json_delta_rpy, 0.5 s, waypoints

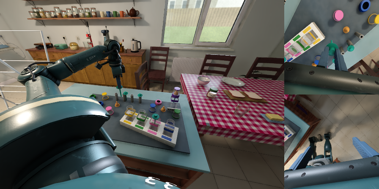R 393 -276 476, 0 0 -100, 0 -100 0, 110. L 338 520 239, 2 0 -100, 44 90 1, 17. Base. Head 46 36. Camera 90 63 531, 56 58 -59, 72 -69 0

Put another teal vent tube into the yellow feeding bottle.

{"left": {"position": {"x": -15.5, "y": -104.8, "z": -11.0}, "rotation": {"roll": 0.0, "pitch": 0.9, "yaw": 2.6}, "grip": 0.13}}
